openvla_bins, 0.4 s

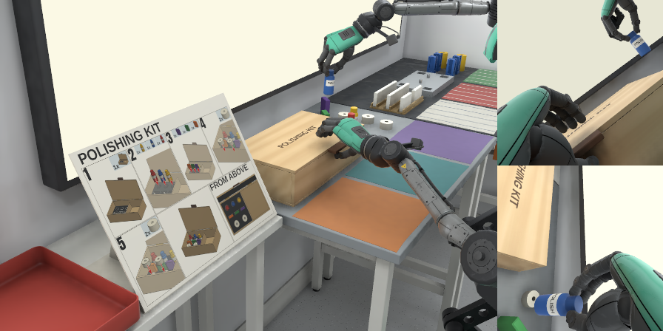R 240 -278 1632, -22 66 71, -91 12 -40, 15, tips 14 31 124, 24 61 125, 6 60 125, -10 43 56, -22 42 51. L 216 -55 1406, -44 32 84, 36 92 -16, 45, tips 15 -17 125, 21 -77 125, 4 -77 125, -12 -78 122, -28 -79 110. Base. Camera 1439, 0 -91 -42

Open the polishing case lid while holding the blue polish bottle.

128 128 128 128 128 128 0 128 128 128 128 128 128 128 128 128 128 128 128 128 128 128 128 118 124 128 128 128 119 128 128 128 128 128 128 128 128 128 128 129 128 128 128 128 128 128 128
